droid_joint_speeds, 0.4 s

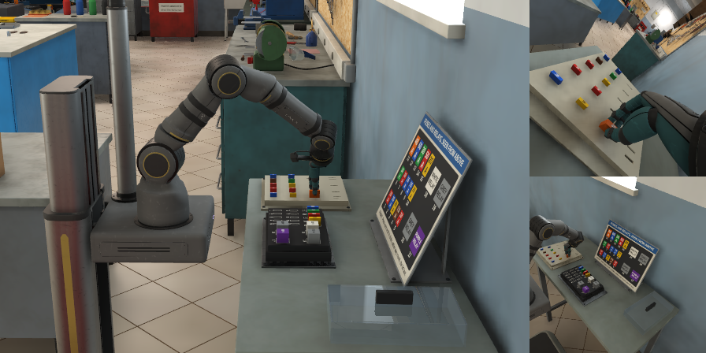R joints 5 31 22 100 35 47 -100, 457 199 22, 0 0 -100, 0 100 0, 6, tips 13 28 105, 20 47 106, 5 48 106. Torso joints 523. Base. Camera 313 -1685 681, 0 95 -31, 100 0 1

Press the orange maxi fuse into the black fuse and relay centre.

[0.06, -0.24, -0.01, -0.05, -0.03, 0.27, 0.13, 1.00, 0.002, 0.038, -0.014, -0.004, -0.023, -0.005, 0.000, -0.004, -0.007, 0.000, 0.000, 0.000, 0.000]
